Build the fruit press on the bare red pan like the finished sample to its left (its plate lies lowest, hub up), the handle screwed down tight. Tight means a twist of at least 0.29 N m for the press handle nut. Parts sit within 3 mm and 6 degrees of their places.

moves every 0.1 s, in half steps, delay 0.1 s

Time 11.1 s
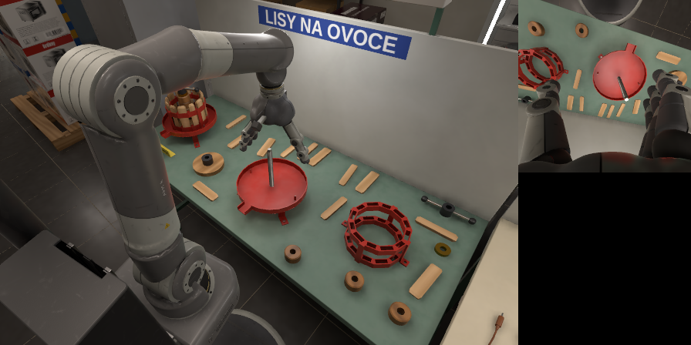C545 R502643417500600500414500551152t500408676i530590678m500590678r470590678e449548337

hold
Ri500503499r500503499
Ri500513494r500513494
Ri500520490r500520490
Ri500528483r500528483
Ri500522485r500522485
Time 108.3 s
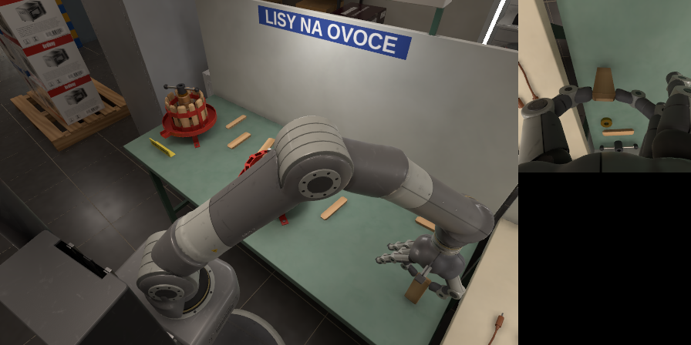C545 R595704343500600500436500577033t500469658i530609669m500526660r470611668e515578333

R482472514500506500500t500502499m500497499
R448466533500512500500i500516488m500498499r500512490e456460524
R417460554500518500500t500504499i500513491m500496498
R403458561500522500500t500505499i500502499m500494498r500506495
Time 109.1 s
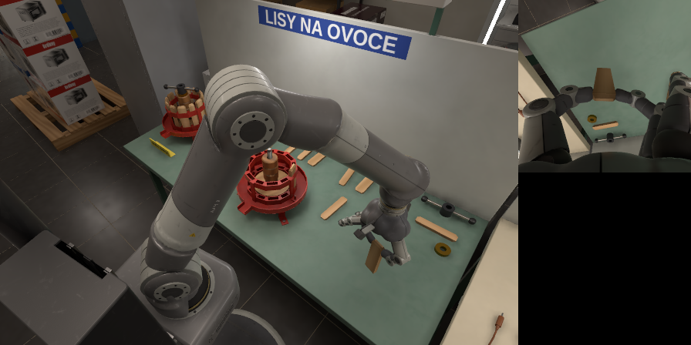C545 R565688362501600499456501590031t500471658i530613667m500525660r470611668e491560341

R403460561500522503500i500493505
R403462561500522503500i500494503m500495498
R403462561500522503500i500499500
R406460561500522503500i500501499
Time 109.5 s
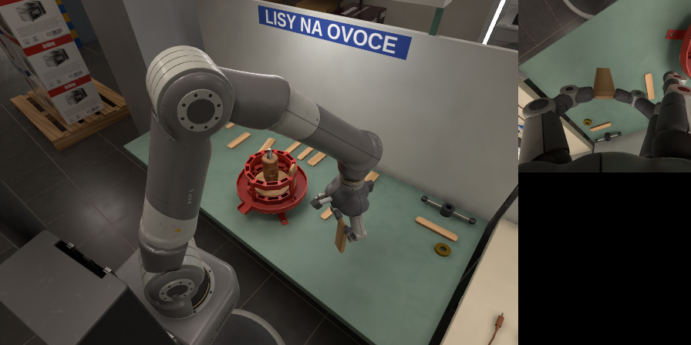C545 R544680376501600500472501596031t500471658i530604672m500525660r470610669e474553342

R406460561500522503500i500498501r500501499
R403462561500522503500
R403462561500522500500i500498501
R405460563500522500500t500503499i500499500r500498501
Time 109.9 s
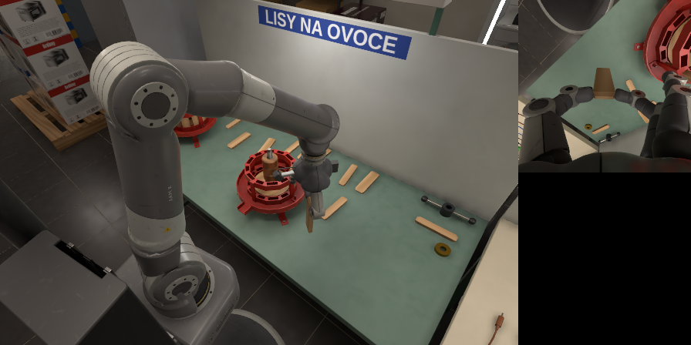C545 R522671389501600500489500599031t500471658i530603673m500525660r470611668e458549339

R405460563500522503500
R405462563500522503500r500497502
R405462563502522501500i500501499r500497502
R410464566502522501500
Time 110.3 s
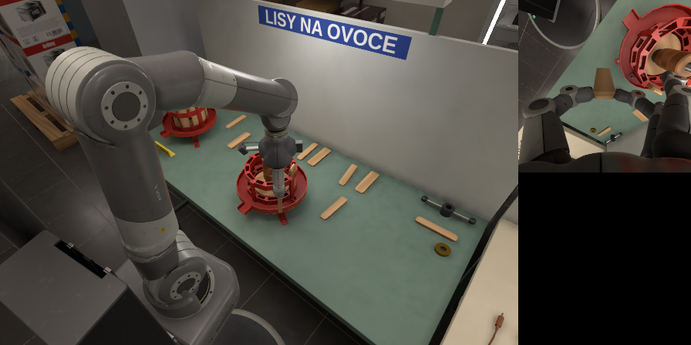C545 R501663403501600499507501600032t500471658i530602673m500525660r470608670e448548335

R420468572500522503500
R437476583500522503500
R451482594500522503500
R465490605502522501500
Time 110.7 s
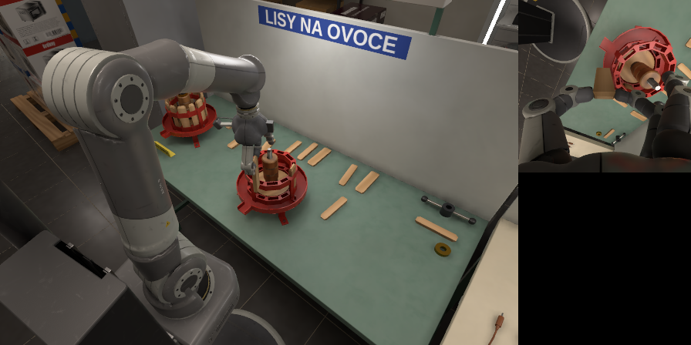C545 R485656420501600499524501597032t500471658i530603672m500525660r470607671e447548337

R479496614502522501500
R486500614502522501500
R492502611502520501500
R492506591503516500500
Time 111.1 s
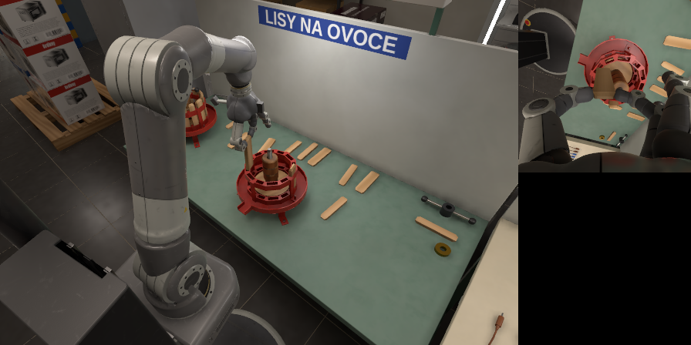C545 R480655445500600499540501592032t500471658i530603672m500525660r470607671e457551353

R495508565503512500500
R498510534503506500500
R501512511
R502512501
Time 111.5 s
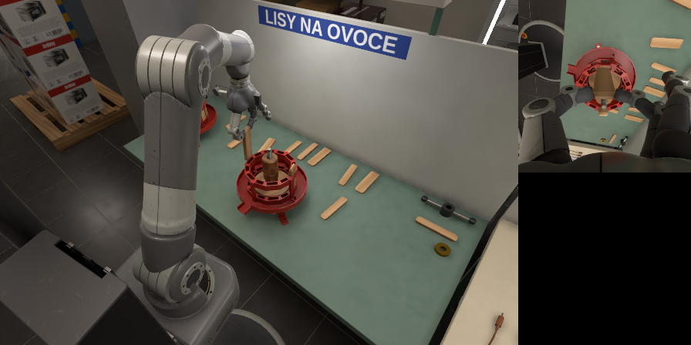C545 R479657457500600499547501588032t500471658i530603672m500525660r470607671e463556365

hold
R500502500
hold
R500500500
hold
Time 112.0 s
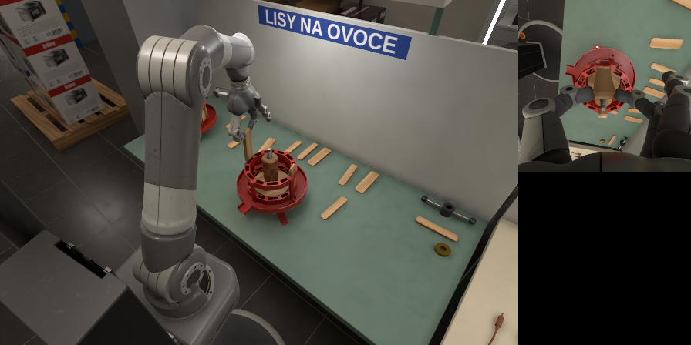C545 R479659457500600500547500588032t500471658i530603672m500525660r470607671e463557366

R501500498
R503504500501500498500
R503510500504500498500
R501516498m500496499
R500518497
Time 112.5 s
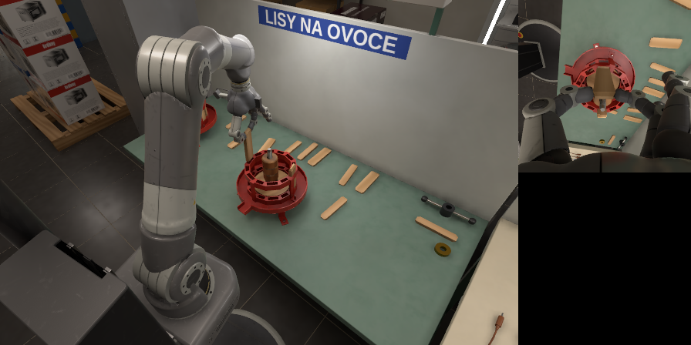C545 R479660458501600501547499588032t500471658i530603672m500525660r470607671e463557365

R500516500
R500512500
hold
Ri500501500
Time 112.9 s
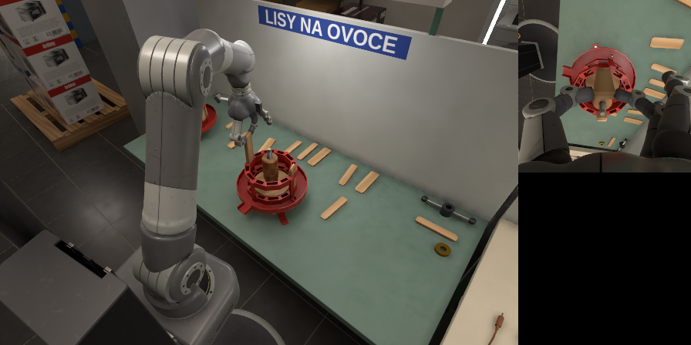C545 R479663457501600502547498588032t500471658i530603672m500526660r470607671e463557366

R500500500i500502500r500500499
Rr500501499
R500502500i500501499r500500499
R500512500
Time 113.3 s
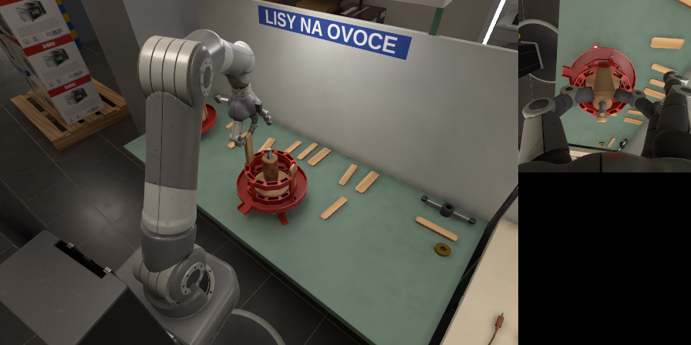C545 R479664457501600502547498588032t500471658i530605671m500526660r470606670e463557366

R497526500498500499500
R497542500
R499554502500500497500e516512518
R500556500e518512519
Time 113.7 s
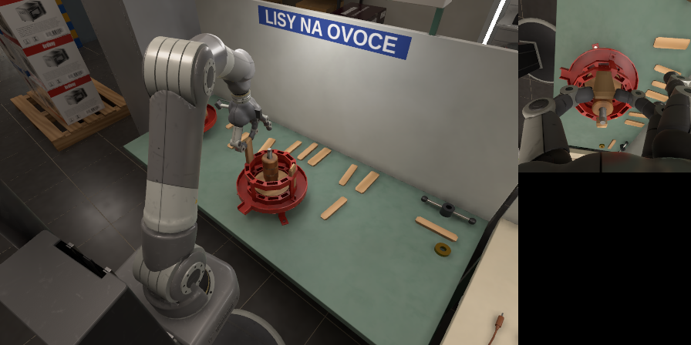C545 R479671458502600501547498588032t500471658i530605671m500526660r470606670e464558369

R501554498e512512520
R500546500
R500540500
R500530500
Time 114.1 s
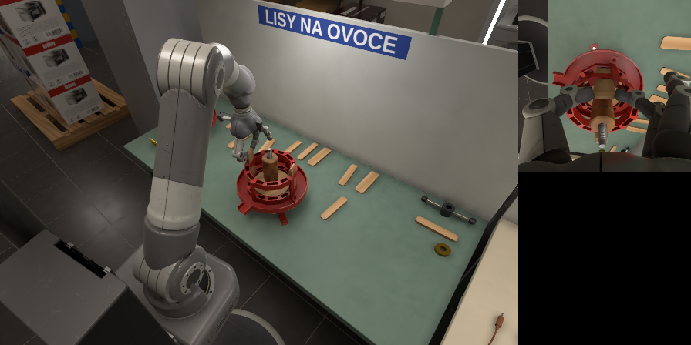C545 R479682458502600501547498588032t500471658i530605671m500526660r470606670e467561373

R501522498
R501510498
hold
R500500500
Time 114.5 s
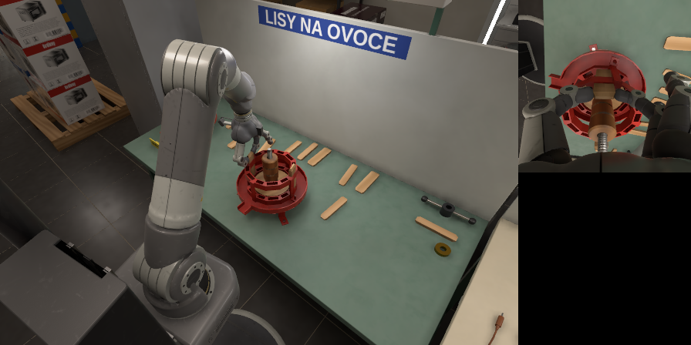C545 R479686457502600501547498588032t500471658i530605671m500526660r470606670e468562375

hold
Rm500497499r500500501
Rt500501500m500499500r500500501
Rt500499500m500501500r500499500
Rt500498500m500502500r500499500
Rt500496500m500503500
hold
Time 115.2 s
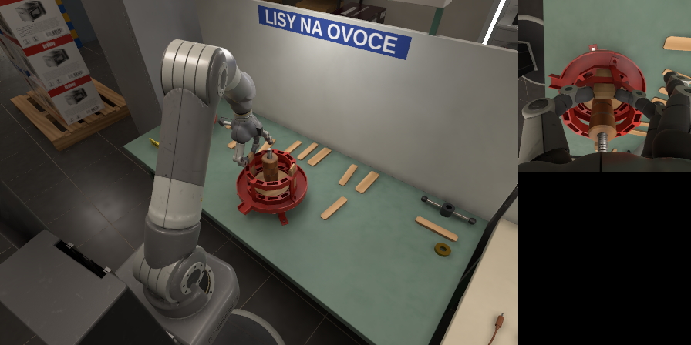C545 R479686458503600501547498588034t500470658i530605671m500527661r470605671e468562375

Rt500498500i500501499m500502500r500502499
Ri500508495r500508495
Rt500501500i500512492r500512492
Ri500511492r500513491
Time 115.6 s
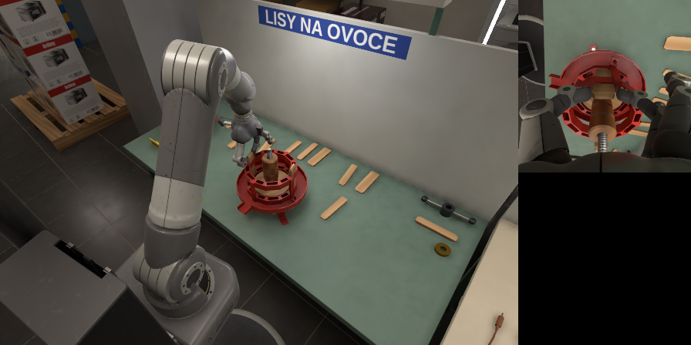C545 R479686458503600501547498588039t500467658i530607669m500530661r470608669e468562375

Ri500510493r500510492
Ri500507495r500508494
Ri500505496
R500496500t500505500i500503497m500495500r500503498
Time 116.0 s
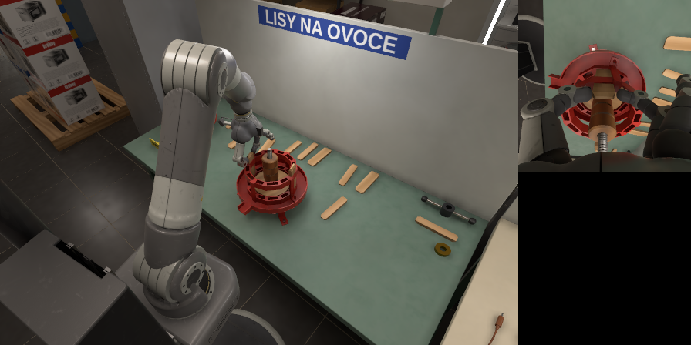C545 R479686458502600501547498588039t500468658i530621660m500530661r470622659e468562375

R500478500500502500500t500502499i500502499m500496498
R503456500500506500500t500506498i500497503m500491496r500497503
R515438504500522500500t500500499i500501500m500498499r500500499
R534434512499538502500t500503499i500497503m500495499r500498502
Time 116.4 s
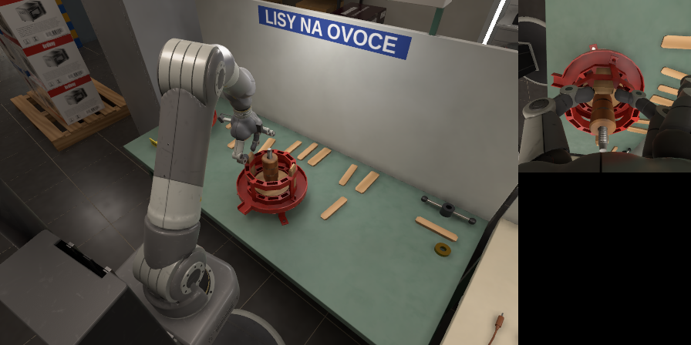C545 R479681458503600501549498587031t500471657i530624658m500525659r470624658e467561373

R567458525499544502500t500501501i500503498m500502502r500502498
R597488536499548502500t500501500i500500499m500498500r500501500
R610502541500550500500t500500501i500502498m500503502r500501499
R611502540500548500500i500503497m500502501
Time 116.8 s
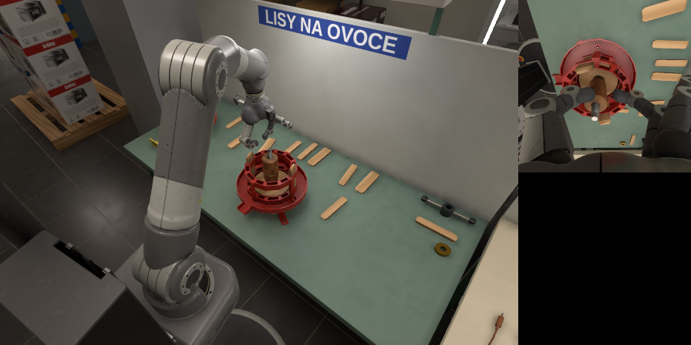C545 R493672462502600500574499567027t500473658i530623659m500523659r470623658e470563375

R607502536502548501500
R608506531501548498500
R600518518501548498500
R592530503501548498500
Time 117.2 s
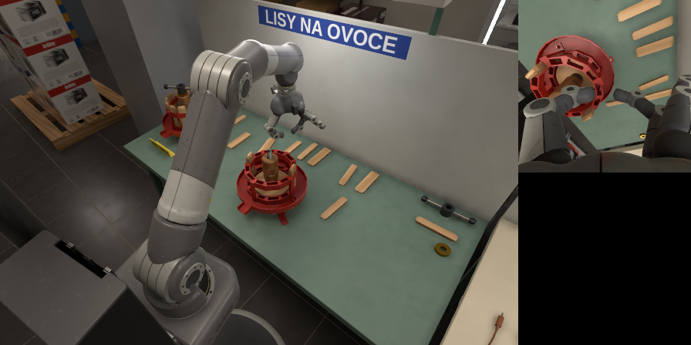C545 R518673470501600499594499535029t500472658i530622659m500525660r470625657e479573385

R583544482501548498500
R576558465503548500500
R568568452503548500500
R565574444501548498500
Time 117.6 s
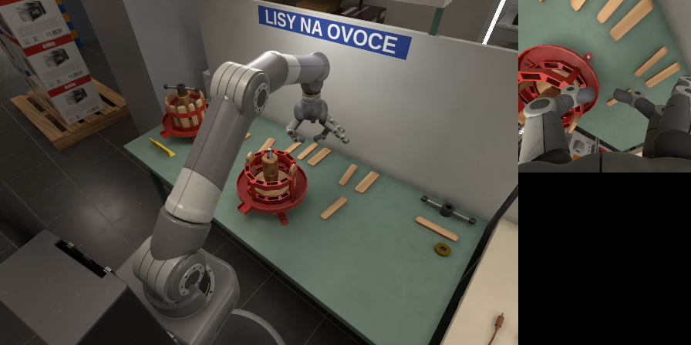C545 R536682467500600499600500498029t500472658i530622659m500525660r470625657e486581389

R561578441501548498500
R560578440501548498500e537520491
R563576440500548500500
R561576441502548501500
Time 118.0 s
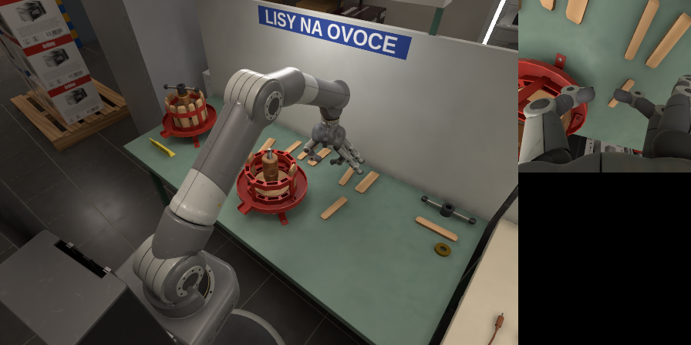C545 R550699455500600499592499461029t500472658i530622659m500525660r470625657e494585387

R559574445501546498500
R555568447501542498500
R539550460501532498500
R524530476501520498500
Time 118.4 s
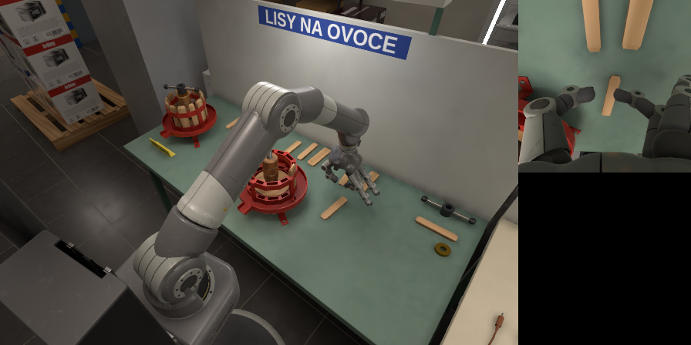C545 R563716442500600500572500431029t500472658i530622659m500525660r470625657e502593387

R510512490
hold
hold
R500498500500500500500
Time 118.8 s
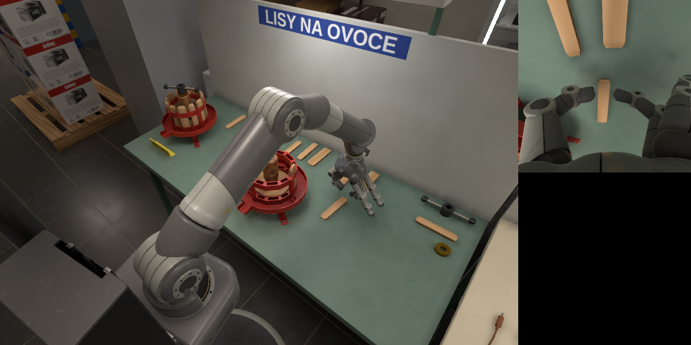C545 R567720439500600500566500425029t500472658i530622659m500525660r470625657e504595387

hold
R500502500
R500514500
R500526500
R500534500
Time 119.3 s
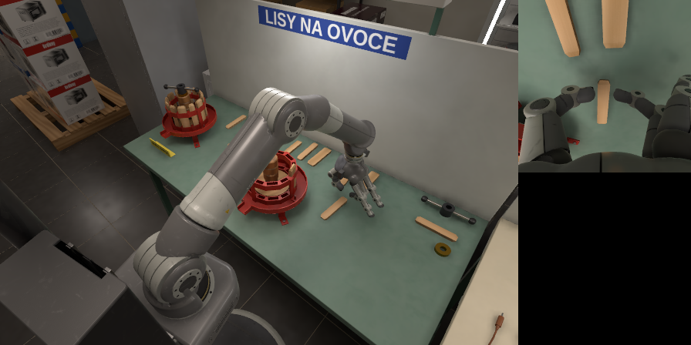C545 R567722439500600500566500425029t500472658i530622659m500525660r470625657e504595387

R501534498
R500528497
R500518500
hold
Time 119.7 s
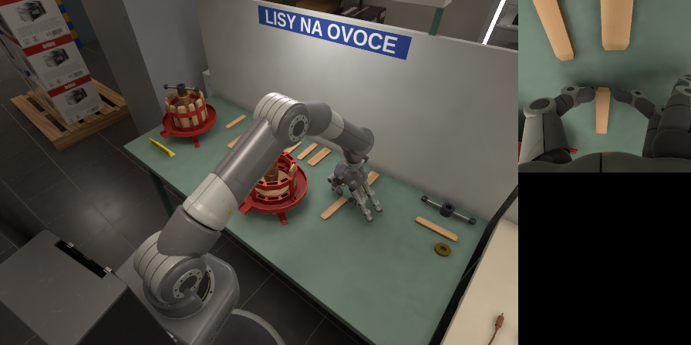C545 R567728438500600500566500425029t500472658i530622659m500525660r470625657e506599388

R500502500
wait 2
Rt500506500i500502498m500495500
hold
Rm500495500
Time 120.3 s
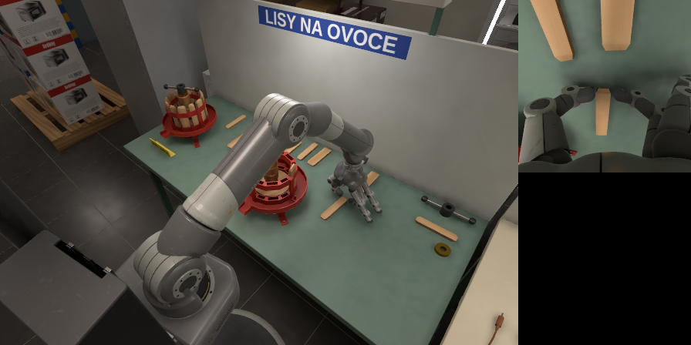C545 R567729438500600500566500425027t500473658i530622659m500524660r470625657e506600389

Rt500503500i500503497m500495500
Rt500503500m500495500
Rt500499499m500499499
Rt500500498i500501499m500497498r500497503
Ri500499501r500494505
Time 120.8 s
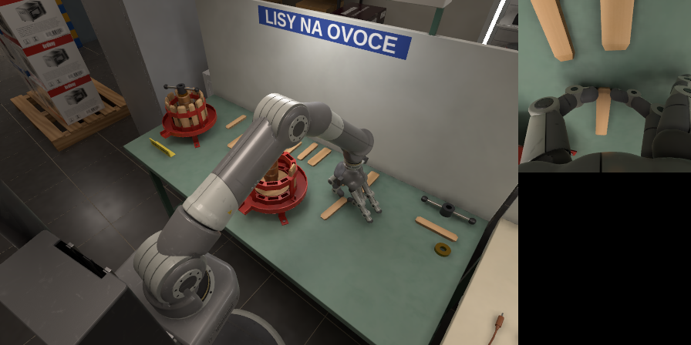C545 R567729438500600500566500425018t500478659i530621660m500519661r470625657e506600389

R498496499t500502499i500497502m500496499r500493506
R498488499498500499500i500498502
R497474498i500498502r500494504
R492458494t500503499i500496503
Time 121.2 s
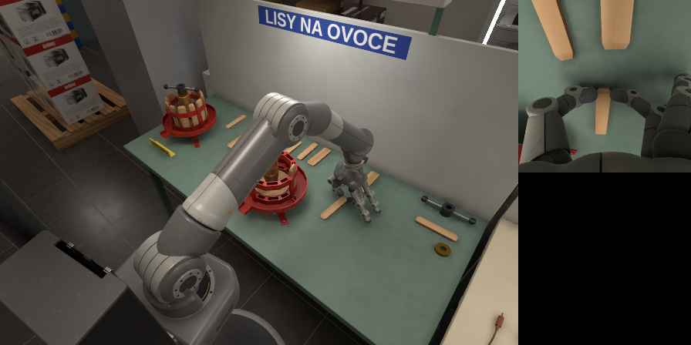C545 R567728438500600500566500425018t500477658i530618663m500518660r470618662e506599389

R483440486i500498501r500495503
R473426476r500495504
R460420466
R448424454
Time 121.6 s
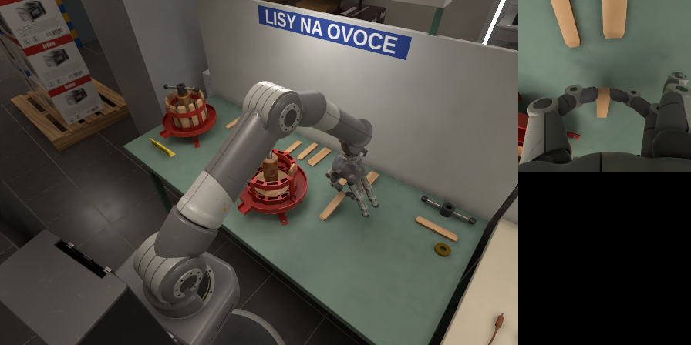C545 R563716435501600500566499425018t500477658i530611668m500519661r470612666e500589385

R439438445
R435456441t500502499i500505496m500496498r500501499e456434450
R439476445
R449490452
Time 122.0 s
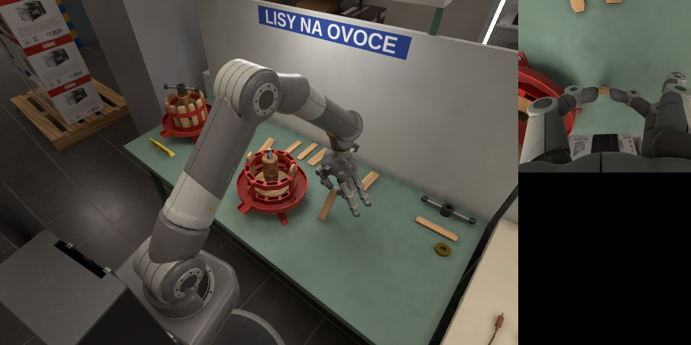C545 R550702424501600500566499425018t500477658i530610669m500519661r470610669e489572375

R460500466r500499500
R475504477
R487504487
R495502496
